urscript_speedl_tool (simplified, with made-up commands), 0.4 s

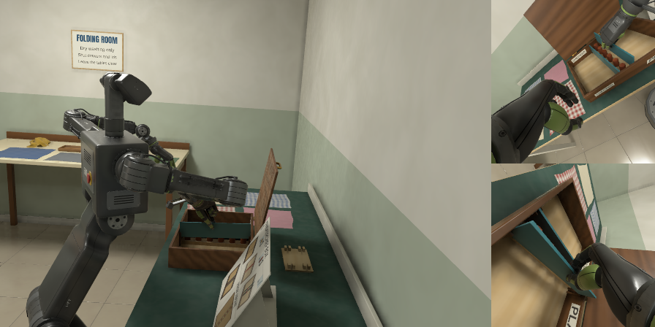R -100 670 1675, 52 85 -7, 7 4 100, 0, tips 15 40 125, 21 54 124, 6 54 124, -10 43 56, -22 42 51. L -347 528 1913, 0 100 -1, -100 0 3, 30, tips 15 -25 125, 23 -69 126, 6 -70 126, -10 -41 66, -21 -39 60. Base. Camera 777, 1 23 97, 100 -6 0

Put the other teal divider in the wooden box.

right: speedl(in_tool([0.011, -0.001, 0.020, 0.00, 0.00, 0.00]), a=5)
right: rq_move(255)
right: set_thumb([0.000, 0.000, 0.000])
right: set_index([0.000, 0.000, 0.000])
right: set_middle([0.000, 0.000, 0.000])
right: set_ring([0.000, 0.000, 0.000])
right: set_little([0.000, 0.000, 0.000])
left: speedl(in_tool([0.000, 0.000, 0.000, 0.00, 0.00, 0.00]), a=5)
left: rq_move(175)
left: set_thumb([0.000, 0.000, 0.000])
left: set_index([0.000, 0.000, 0.000])
left: set_middle([0.000, 0.000, 0.000])
left: set_ring([0.000, 0.000, 0.000])
left: set_little([0.000, 0.000, 0.000])
set_base([0.000, 0.000, 0.000])
